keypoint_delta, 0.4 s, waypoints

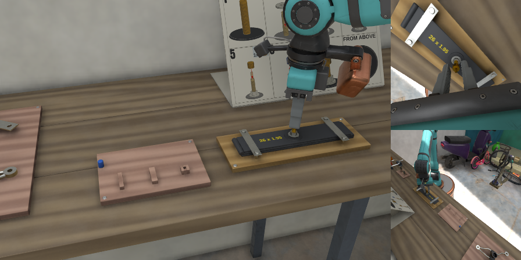R 198 436 674, 0 100 0, 30 0 95, 22. Camera 504, -1 57 82, 100 1 0

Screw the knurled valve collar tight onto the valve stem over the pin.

R500500500513501503487501498
